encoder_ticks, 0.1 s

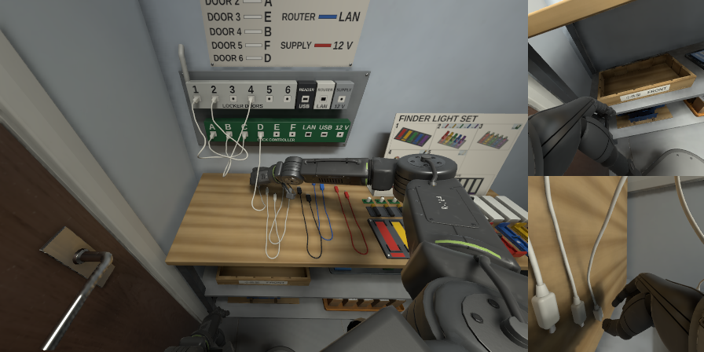R joints 82 58 -100 99 56 -21 -27, 617 -230 856, 68 -19 -71, 27 96 0, 12, tips 13 22 105, 12 57 106, 5 36 62, -8 34 55, -18 32 50. L joints -29 4 -26 126 0 -68 23, 265 16 661, -23 -32 -92, -97 13 20, 81, tips 13 10 103, 18 -89 104, 3 -90 105, -11 -90 102, -24 -88 86. Torso joints 646. Base. Head -24 40. Camera 130 -36 1326, 70 -31 -64, -41 -91 0
2982,2713,905,3178,2682,1812,1740,12,13,22,105,12,57,106,5,36,62,-8,34,55,-18,32,50,1719,2089,1754,3484,2047,1270,2309,81,13,10,103,18,-89,104,3,-90,105,-11,-90,102,-24,-88,86,646,0,0,2048,1774,2503

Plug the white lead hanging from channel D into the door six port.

2984,2694,873,3138,2731,1856,1684,12,13,22,105,12,57,106,5,37,62,-8,34,54,-18,32,50,1719,2089,1754,3484,2048,1269,2309,81,13,10,103,18,-89,104,3,-89,105,-11,-90,102,-24,-88,86,646,0,0,2048,1775,2504
